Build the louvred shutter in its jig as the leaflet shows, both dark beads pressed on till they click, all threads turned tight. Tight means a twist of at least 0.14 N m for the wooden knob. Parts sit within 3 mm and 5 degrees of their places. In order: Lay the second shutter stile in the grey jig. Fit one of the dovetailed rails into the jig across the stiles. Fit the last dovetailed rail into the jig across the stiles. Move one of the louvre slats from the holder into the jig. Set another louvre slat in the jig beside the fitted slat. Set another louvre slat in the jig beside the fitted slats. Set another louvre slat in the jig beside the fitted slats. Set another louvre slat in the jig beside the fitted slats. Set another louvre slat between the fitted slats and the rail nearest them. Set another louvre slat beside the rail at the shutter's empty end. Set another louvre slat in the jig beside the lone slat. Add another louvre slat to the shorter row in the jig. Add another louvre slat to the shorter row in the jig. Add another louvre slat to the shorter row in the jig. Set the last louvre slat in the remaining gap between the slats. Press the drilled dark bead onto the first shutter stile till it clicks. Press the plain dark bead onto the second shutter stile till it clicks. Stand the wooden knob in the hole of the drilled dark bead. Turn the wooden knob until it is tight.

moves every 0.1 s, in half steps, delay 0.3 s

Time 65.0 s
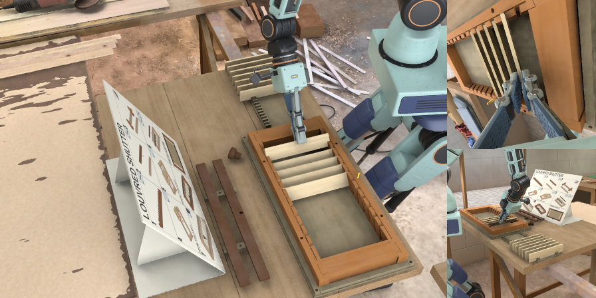C547 R537753492519577439477564573004e552615543

R500500500
hold
R500500500501500498510
R500500500501500498506
R500500500500500500500
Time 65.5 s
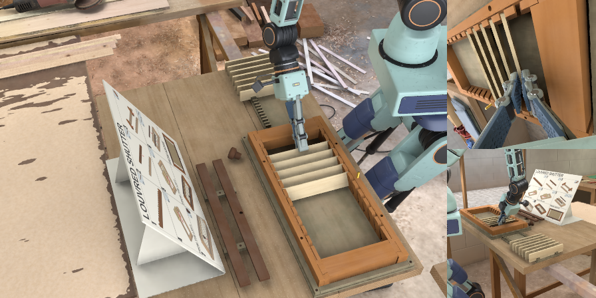C547 R538756490519577439477564574004e549618542

hold
R499496502
R494482515
R491466534502500501500
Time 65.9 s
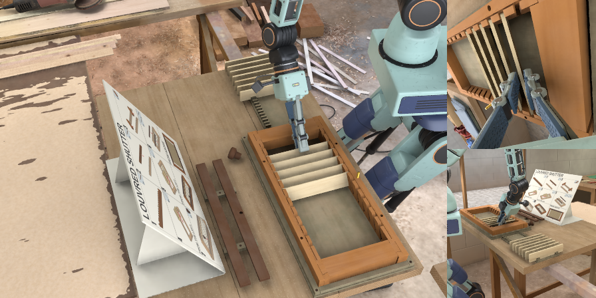C547 R538756490519577439477564574012e549618542

R482460561511500504500
R477464583521500507500
R476474594529500509500
R476482601535500510500
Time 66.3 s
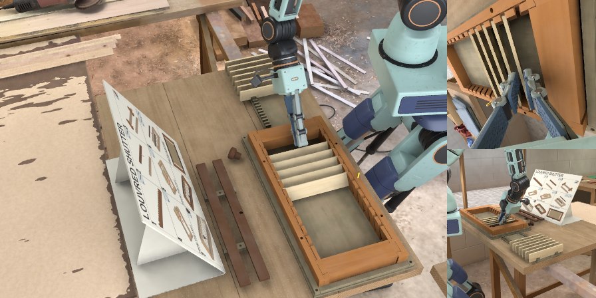C547 R537753492519577439477563574012e552615543

R476486601537498511500
R475488603537498511500
R474488602537500511500
R474488602537500511500
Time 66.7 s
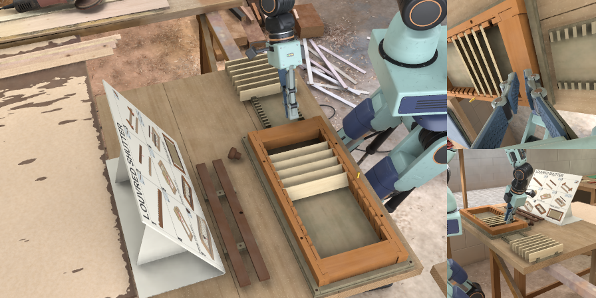C547 R532746513513589456474546585012e565606541

R474494602539500512500
R476506594535500510500e502500476
R483526564526500507500
R491542534514500503500
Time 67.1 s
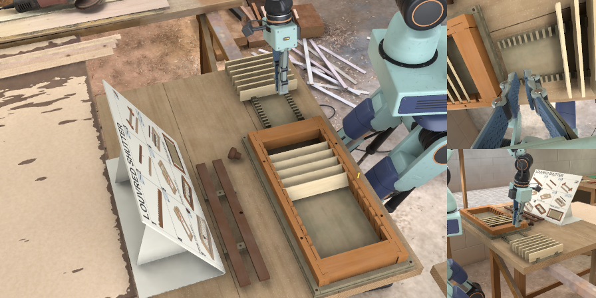C547 R527743535505598481471519594012e573602538

R496532511
hold
hold
hold
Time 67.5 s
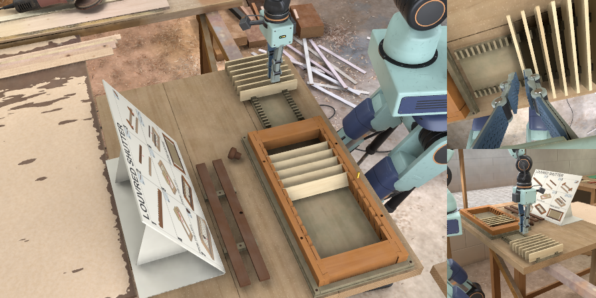C547 R524747549500600499471501596012e569603535

R502520501502498501500
R502536501501498503488
R500528500
hold
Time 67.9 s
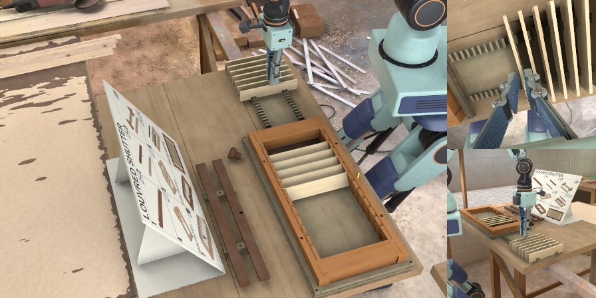C547 R523749550500600500471500596012e568604535

R501500498500500500500
hold
hold
R500498500
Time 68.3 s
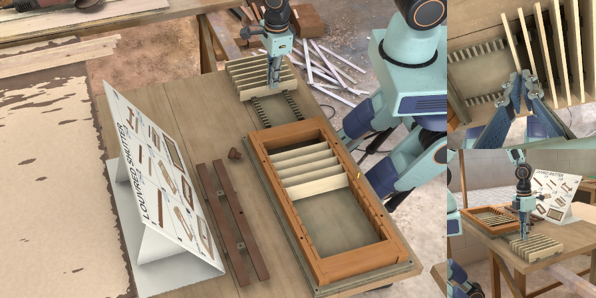C547 R524754550499600500470499595005e564606535

R500486500
R500472500
R500458500
R502450496498500499500
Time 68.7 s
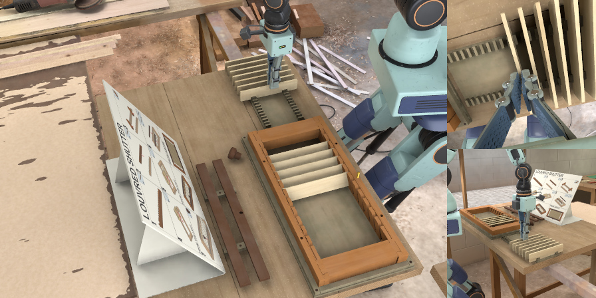C547 R524754550499600500470499595004e564606535

R506452473489500496500
R511460447477500492500
R515480431469500490500
R517498423464500487500
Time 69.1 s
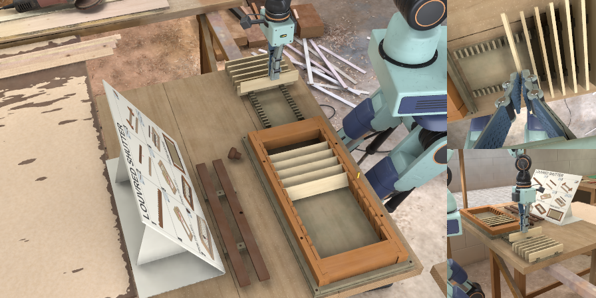C547 R524745549499600500470500595004e572602535

R518508421462500486500
R517508420463500489500
R517506420462502490500
R517506418463502489500
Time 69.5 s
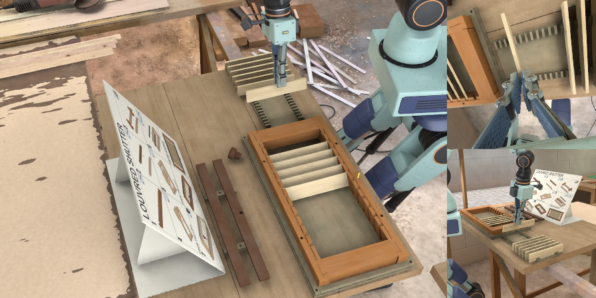C547 R527740533508597476471525592004e574601538

R517508420463500489500
R517512423465500490500e449532513
R516520438476500494500e453530506
R513526455489500496500
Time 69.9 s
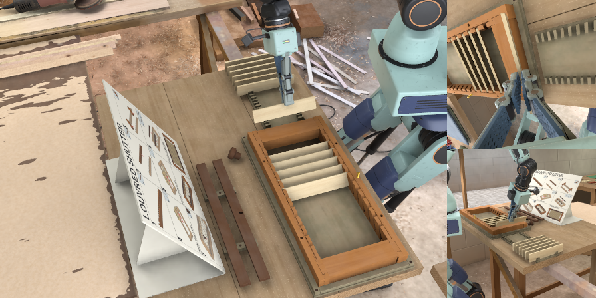C547 R531742516515586451474551582004e566605542

R508518477
R504508493
hold
hold
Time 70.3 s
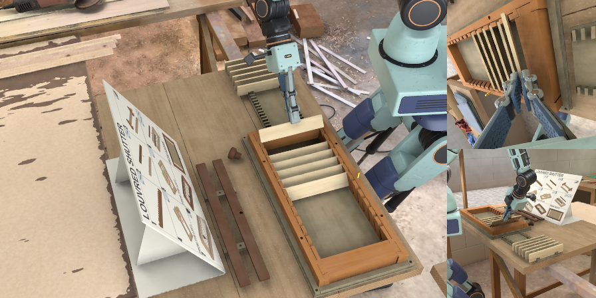C547 R534746504519577439477564573004e557611544

R499504497
R500508496
R500512496
R500512496500502500500
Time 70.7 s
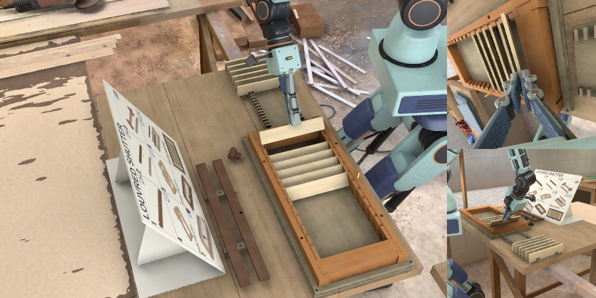C547 R534746504519577439477564574004e556612544

R503514490
R505516487
R505512491
hold
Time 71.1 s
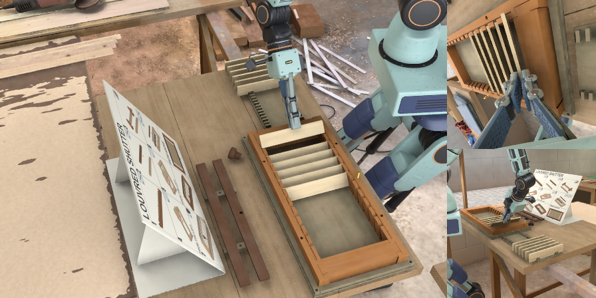C547 R534749502519577439477564573004e554613544

R500500500
hold
R500500500500500500510
R500500500500500500504
hold
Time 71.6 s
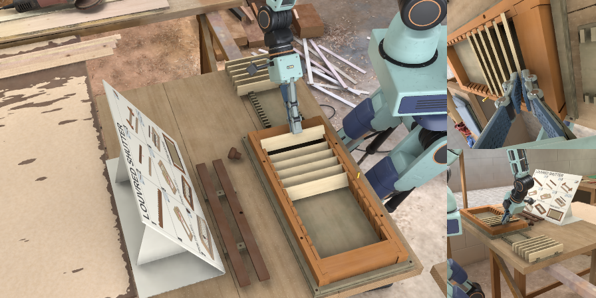C547 R535751501518577439477564574004e552614544

hold
hold
hold
R496486516502500501500
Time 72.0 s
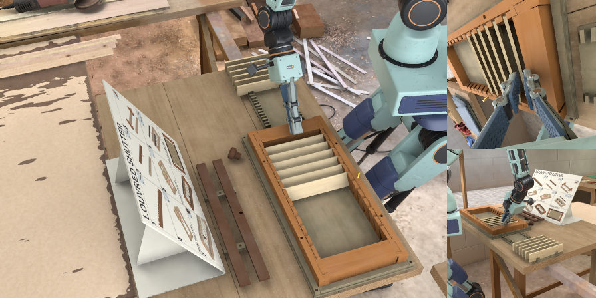C547 R535751501518577439477564574010e552614544

R490472535505500503503
R482474561515500506503
R479482580527500508500
R478488590534500509500
R478490593535500510500
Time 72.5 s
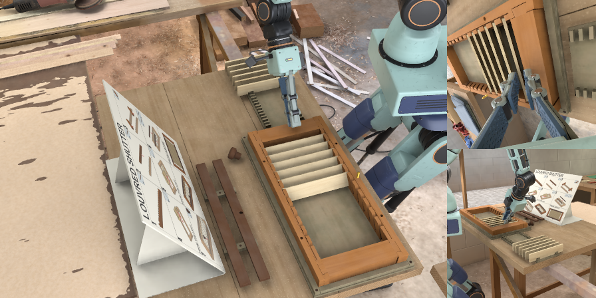C547 R534747506517579441476561576013e556612544

R477492592535500510500
R476492594535500510500
R476492594535500510500
R477492592535500510500
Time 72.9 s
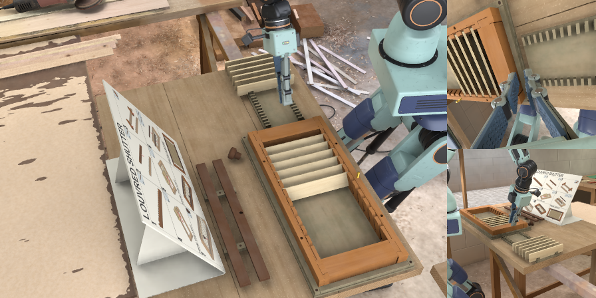C547 R530745523512590459473543586013e565606541

R477500588535498510500
R479512584534498509500
R484530558524500506500
R493540526511500504500
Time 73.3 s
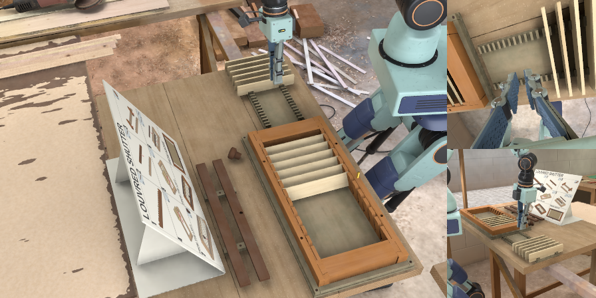C547 R524742545503599486471514595013e571602539

R500530509
R501510503
hold
hold
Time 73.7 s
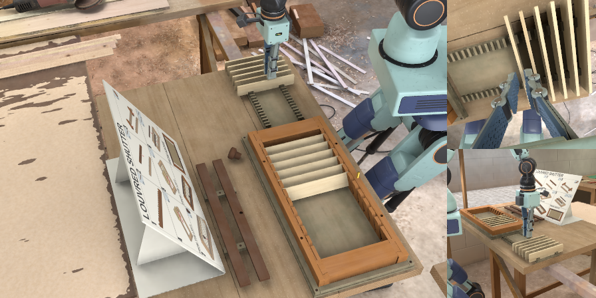C547 R522749556500600500470500595013e567604537

R501520498
R501536498501500498487
R500530500
hold
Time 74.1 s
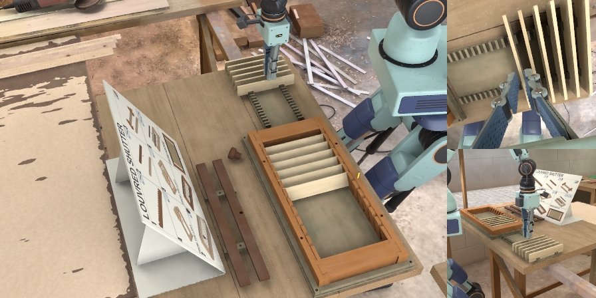C547 R522749556499600500470500595013e566605537

hold
hold
hold
R500496500
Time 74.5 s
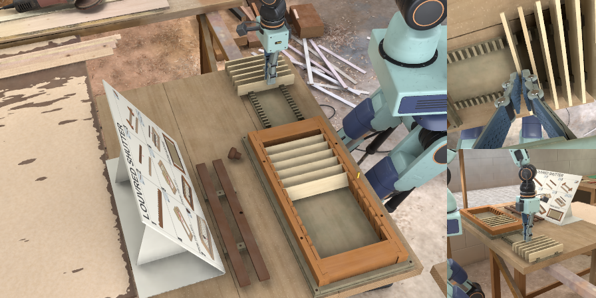C547 R522754556500600500470500595005e561608537

R500486500
R500472500
R500458500e535480485
R501448494
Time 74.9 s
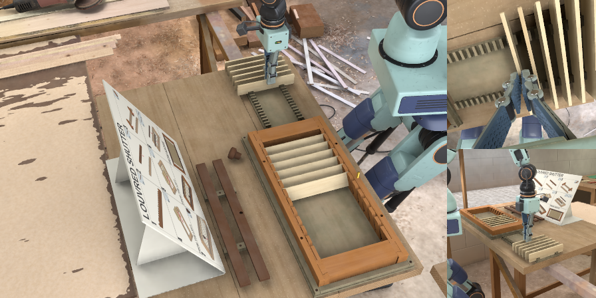C547 R522754556500600500470500595004e561608537

R508446468496500500500
R518452439490500497500
R525472413487500495500
R530494400483500493500
